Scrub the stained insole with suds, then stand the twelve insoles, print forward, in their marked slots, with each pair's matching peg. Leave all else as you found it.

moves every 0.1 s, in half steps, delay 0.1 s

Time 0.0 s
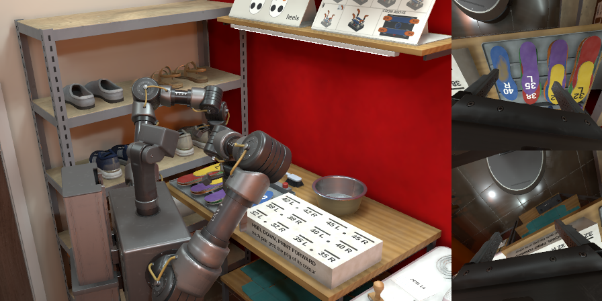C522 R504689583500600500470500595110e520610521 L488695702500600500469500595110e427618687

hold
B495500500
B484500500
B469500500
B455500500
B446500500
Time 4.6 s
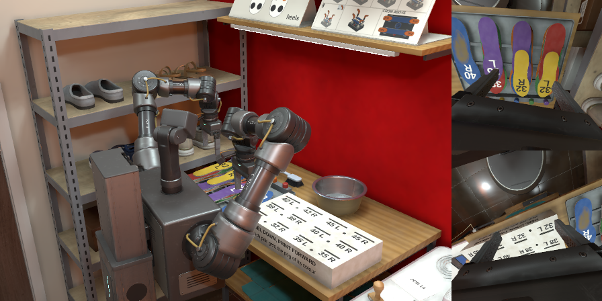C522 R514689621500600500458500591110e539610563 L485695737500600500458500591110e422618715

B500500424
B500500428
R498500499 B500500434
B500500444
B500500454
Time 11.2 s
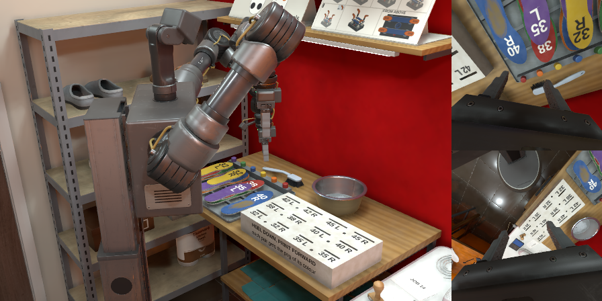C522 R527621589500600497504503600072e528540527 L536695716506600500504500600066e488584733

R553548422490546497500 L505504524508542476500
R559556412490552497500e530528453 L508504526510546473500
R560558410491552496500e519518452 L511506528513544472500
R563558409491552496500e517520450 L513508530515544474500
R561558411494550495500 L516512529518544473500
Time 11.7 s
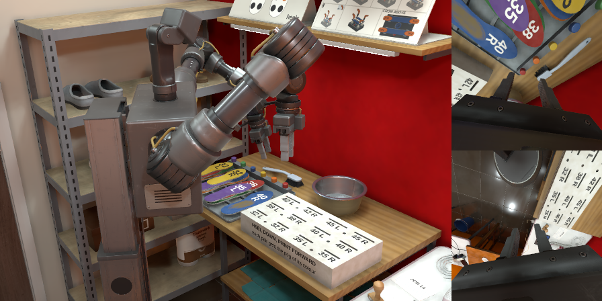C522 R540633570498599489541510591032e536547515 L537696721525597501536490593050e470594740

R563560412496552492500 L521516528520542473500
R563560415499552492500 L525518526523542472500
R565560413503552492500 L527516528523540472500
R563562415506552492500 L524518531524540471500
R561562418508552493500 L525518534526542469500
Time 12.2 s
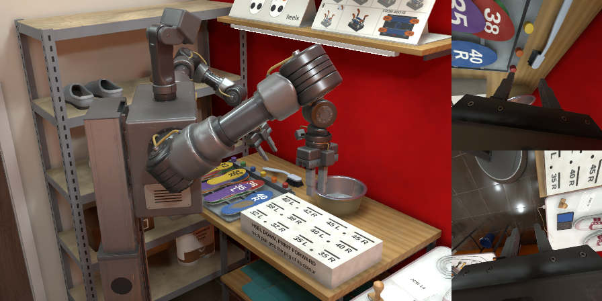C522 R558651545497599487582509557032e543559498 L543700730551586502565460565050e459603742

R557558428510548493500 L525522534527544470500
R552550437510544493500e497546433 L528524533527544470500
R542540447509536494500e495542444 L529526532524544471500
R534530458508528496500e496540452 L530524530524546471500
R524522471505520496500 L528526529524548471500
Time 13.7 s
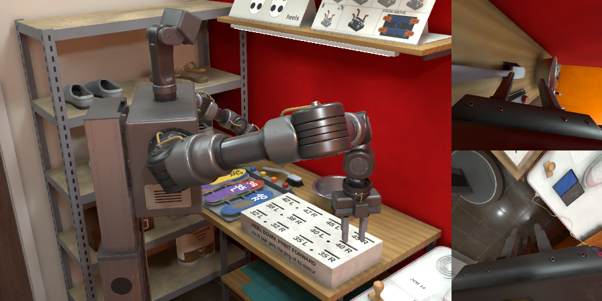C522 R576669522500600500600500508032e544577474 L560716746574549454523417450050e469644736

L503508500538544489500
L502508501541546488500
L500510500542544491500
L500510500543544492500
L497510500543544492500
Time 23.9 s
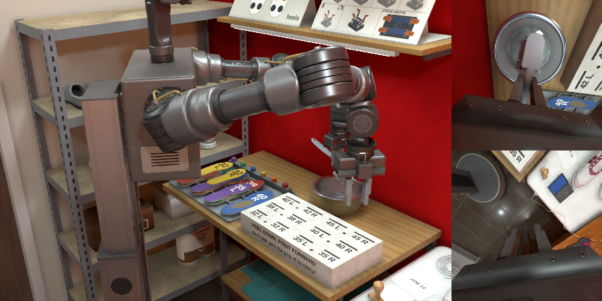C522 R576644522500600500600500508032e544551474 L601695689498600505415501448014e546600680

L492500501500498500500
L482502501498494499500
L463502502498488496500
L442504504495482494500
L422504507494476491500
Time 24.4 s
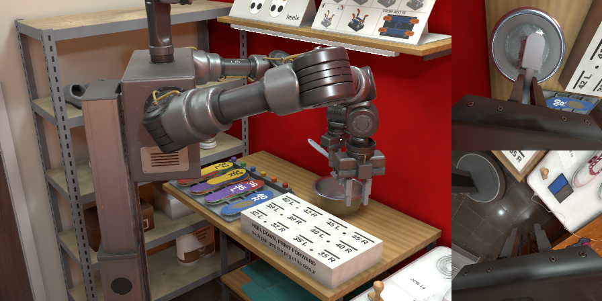C522 R576644521500600500600500508032e544551474 L597695690499600505417501444014e543598688

L407504508494470488500
L397506508492468487500
L391508506491466488500
L392508504493466490500e408502583
L394508505494468488500e410504570
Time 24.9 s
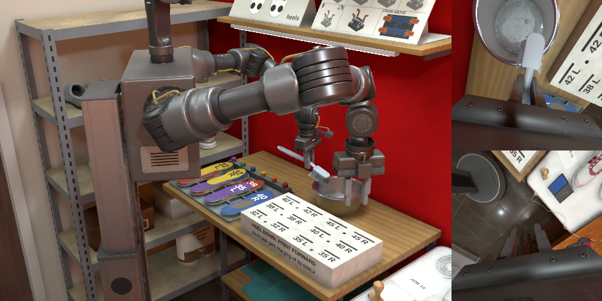C522 R576643522500600500600500508032e544551474 L576697692508600501433506426014e521597717

L394510505494468488500e408506563
L396512505491466488500e406510555
L396518502491466488500e412510544
L401526499494468488500e419516535
L403534493494466488500
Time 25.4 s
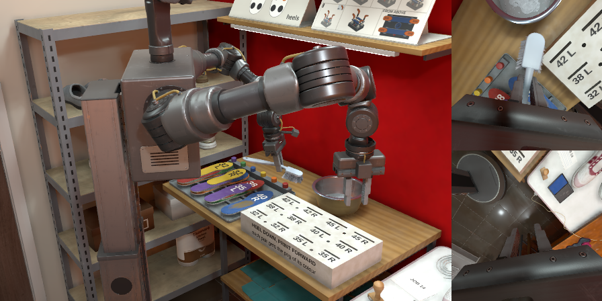C522 R576643522500600500600500508032e544551474 L545700693521598499463507407014e497598733

L408540489494466488500
L411544486492468487500
L410546483494468485500
L412546484494466485500
L415546487494468488500
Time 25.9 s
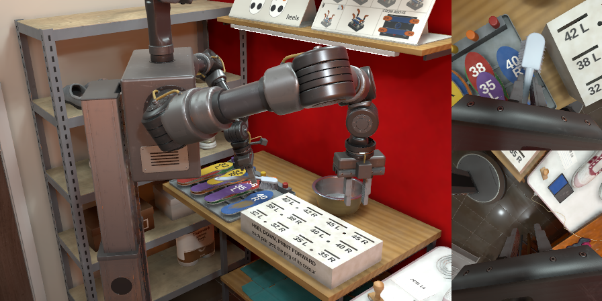C522 R576643522500600500600500508032e544551474 L523710690531595502491505401014e479606738

L426546489496472489500
L443544492496480492500e483546490
L464542495498486493500
L482538497
L493530500500498497500
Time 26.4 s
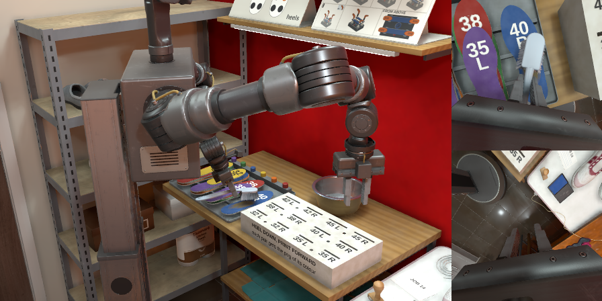C522 R576643522500600500600500508032e544551474 L504722688538592506516500401014e471617736

L498520499
L500510497
hold
L500500500
hold
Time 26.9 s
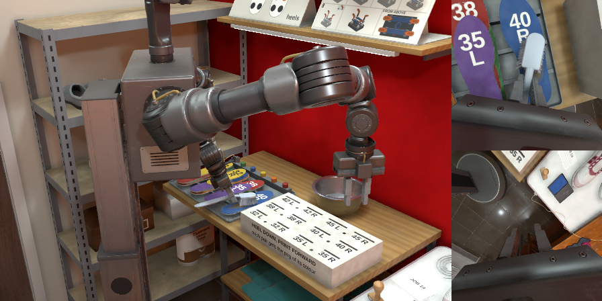C522 R576643522500600500600500508032e544551474 L502727687539592507518500402014e472621735

hold
L497500498
L489500494
L480502487
L470502483
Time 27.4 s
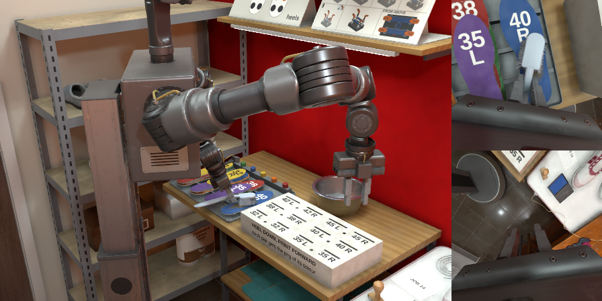C522 R576643522500600500600500508032e544551474 L502728687539592507518500402014e471622735

L464502481
L463502482
L464502481
L463502480
L468502483
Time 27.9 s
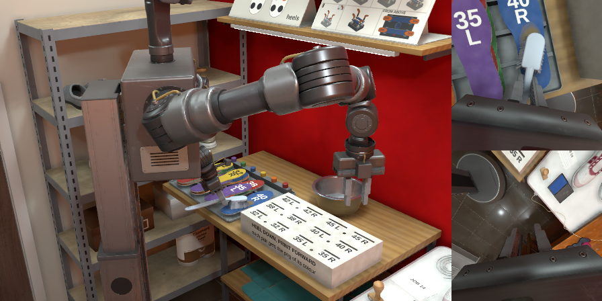C522 R576643522500600500600500508032e544551474 L494728682539592507518500402014e468628732

L475502486502500501500
hold
L503502502
L518502509
L531502516
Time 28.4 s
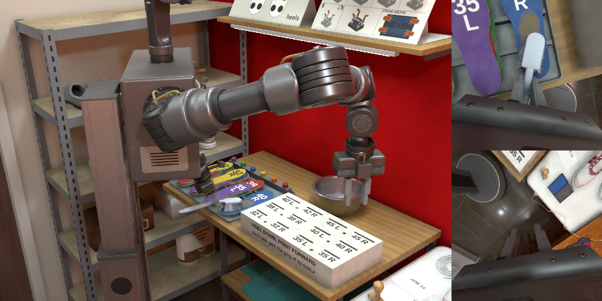C522 R576643521500600500600500508032e544551474 L488729679539592507518500402014e465632730

L536500519
L537500520
L537500520
L537502520
L532500517
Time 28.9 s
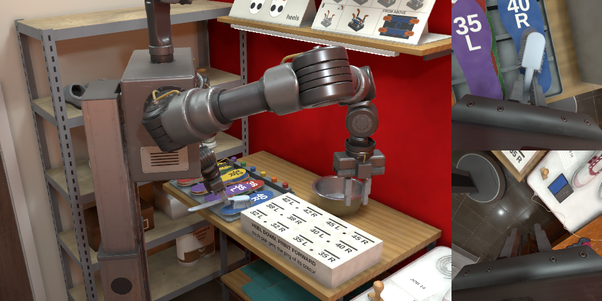C522 R576643522500600500600500508032e544551474 L497729684539592507518500402014e469626733

L526500515
L512502507
L496502499
L480502490
L466502482
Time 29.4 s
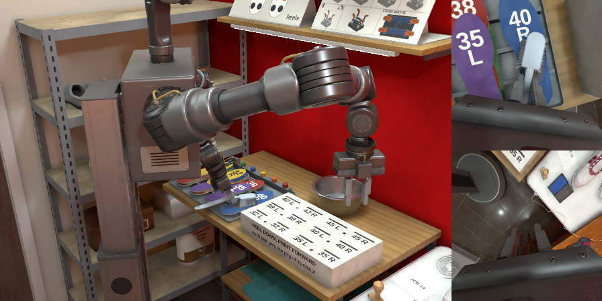C522 R576643522500600500600500508032e544551474 L502729687539592508518500402014e471623734

L461502478
L460502477
L460502477
L458502479
L463502482
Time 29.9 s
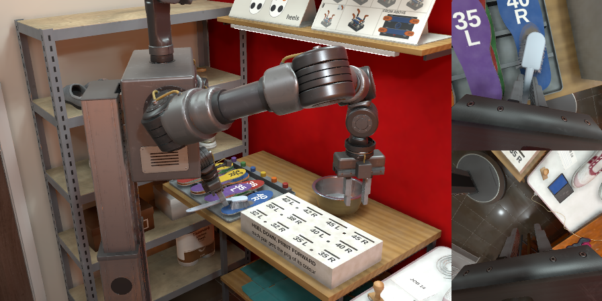C522 R576643522500600500600500508032e544551474 L493729682539592507518500402014e467629732

L472500484
L486502492
L503502502
L517502510
L531502516
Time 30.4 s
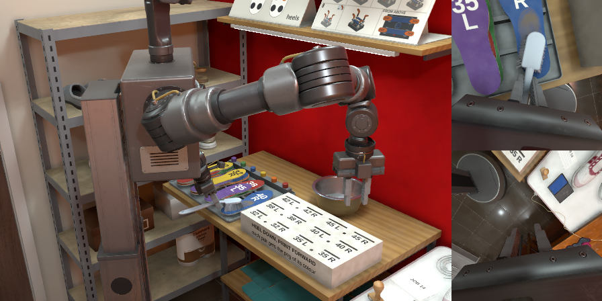C522 R576643521500600500600500508032e544551474 L488729679539592507518500402014e465632730

L537502520
L539502522
L539502522
L539502522
L536502519
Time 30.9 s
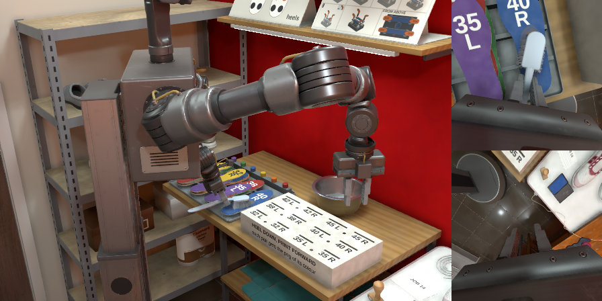C522 R576643521500600500600500508032e544551474 L497729684539592507518500402014e468626733

L530502517
hold
L497502500
L480502490
L466502482
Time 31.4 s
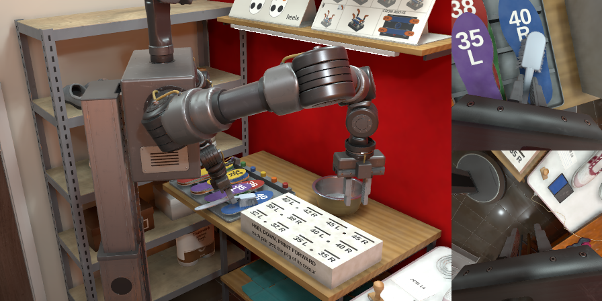C522 R576643522500600500600500508032e544551474 L502729687539592507518500402014e470623734

L461502478
L461502478
L461502478
L460502477
L463502480
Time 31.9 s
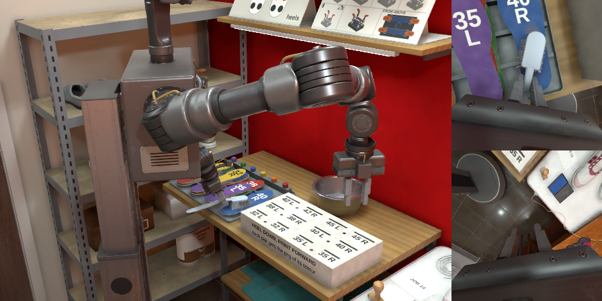C522 R576643521500600500600500508032e544551474 L494729683539592508518500402014e467629732

L471500486
L485500494
L503502502
L520502510
L531502516
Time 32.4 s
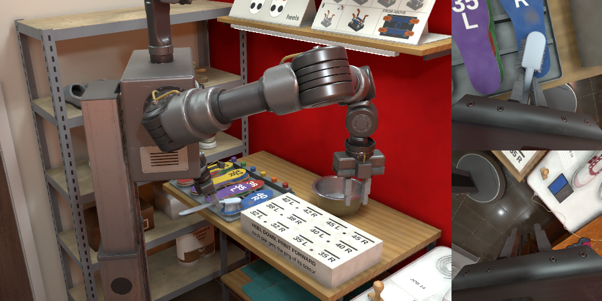C522 R576643521500600500600500508032e544551474 L488729679539592507518500402014e464632730

L537502520
L539502522
L539502522
L542502521
L537502520
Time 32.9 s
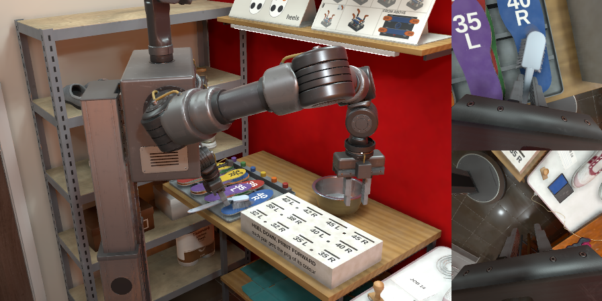C522 R576643521500600500600500508032e544551474 L496729683539592507518500402014e467626733

L530504517
L516502509
L498502499
L482502491
L468502483
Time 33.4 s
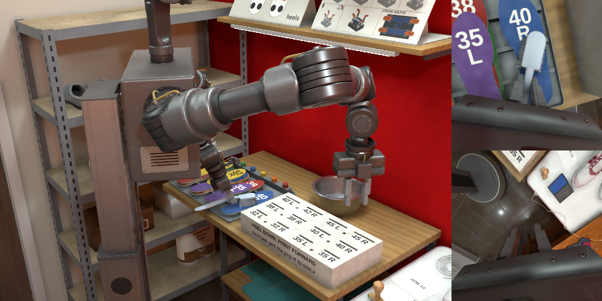C522 R576643521500600500600500508032e544551474 L502729687539592507518500402014e469623734

L461502478
L460502477
L461502478
L461502478
L464500481
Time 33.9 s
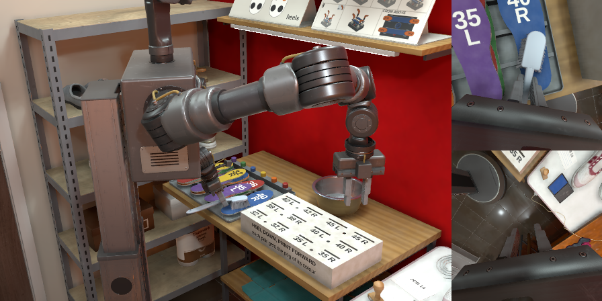C522 R576643521500600500600500508032e544551474 L493729682539592508518500402014e466629732

L471500486
L488502493
L505502504
L520502510
L531502516
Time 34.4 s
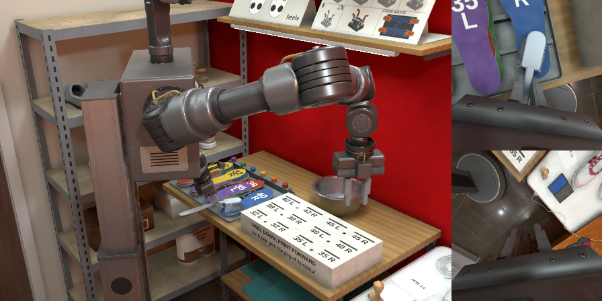C522 R576643521500600500600500508032e544551474 L488730679539592507518500402014e463632730

L536502519
L539502522
L539502522
L540502523
L537504520
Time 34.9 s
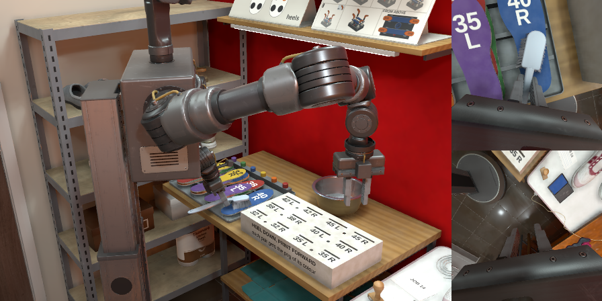C522 R576643521500600500600500508032e544551474 L497729684539592507518500402014e467626733

L530504517
L519502512
hold
L505502504
hold
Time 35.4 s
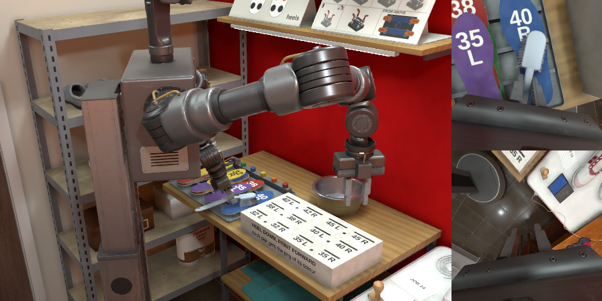C522 R576643521500600500600500508032e544551474 L502729687539592507518500402014e469623734

hold
L501494498
L502484501
L508470509500504500500
L518458519500510500500
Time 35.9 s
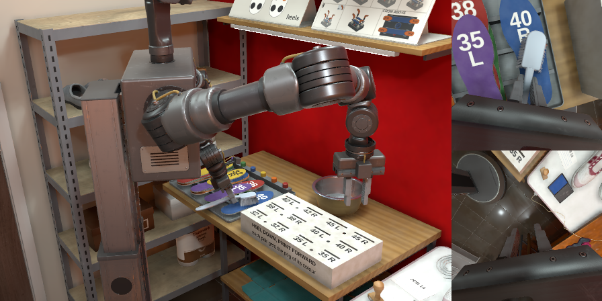C522 R576643522500600500600500508032e544551474 L503728687539592507518500402014e469622735

L532450531500518500500
L545446544500524500500
L557448558499530502500
L565452566500536503500
L566462572500536503500
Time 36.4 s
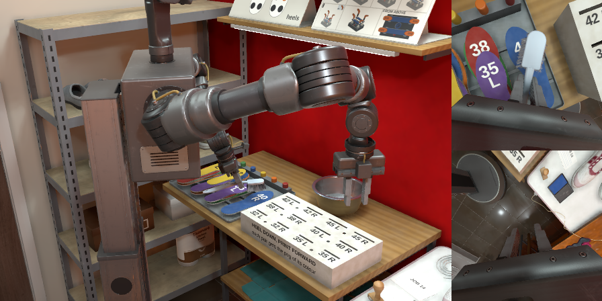C522 R576643521500600500600500508032e544551474 L512715697540592500500500400014e465606740

L568470573500536503500
L568480573500538503500
L569488571502538501500
L569494571502536501500
L571496573502538501500
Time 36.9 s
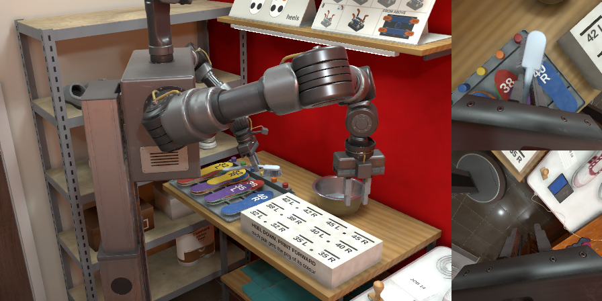C522 R576643522500600500600500508032e544551474 L530708716535593488466500406014e465599741

L569496571502538501500
L569496574502538501500e574514485
L568496573502536501500
L566494572502536501500
L559496564503534502500
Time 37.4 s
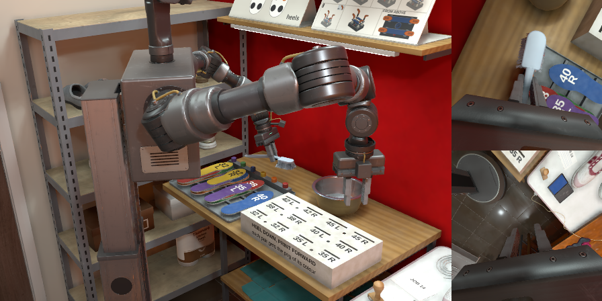C522 R576643522500600500600500508032e544551474 L548707736528593477436500423014e481603738

L552496554503528502500
L537498540502520501500
L524498525502512501500
L510500513
hold
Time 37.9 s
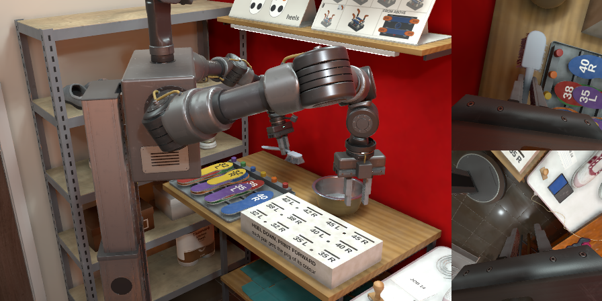C522 R576643522500600500600500508032e544551474 L560707748521594472421500439014e505608727

hold
hold
hold
R501508498e500508500 L500508500e499508502
R500522500e500522500 L500522500e500522500
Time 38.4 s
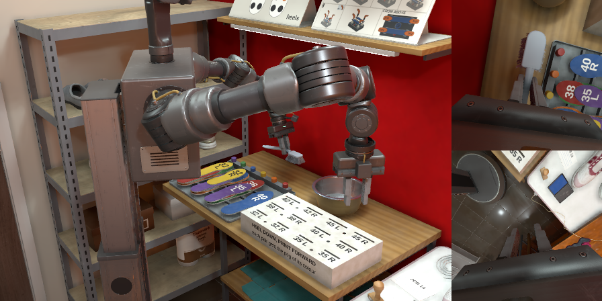C522 R576643522500600500600500508032e544551474 L561707749521594472420500440014e506609726

R500538500e500538500 L500536500e500538500
R500548500e501546498 L500548500e501548498
R500554500e501552498 L500556500e504554495
R500550500e501548498 L500550500e502550497
R498546499e501546498 L500544500e500546500
